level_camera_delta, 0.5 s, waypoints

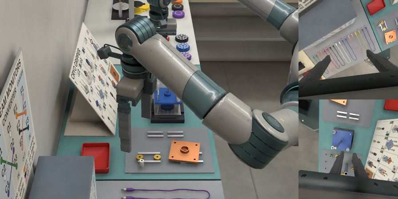R 43 970 1626, 0 100 0, -100 0 -1, 30. L -23 767 955, 0 100 0, 34 0 94, 128. Base. Camera 1979, 1 58 82, 100 -1 0

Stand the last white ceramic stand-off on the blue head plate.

R470567319500500500499 L499500500 B500500500
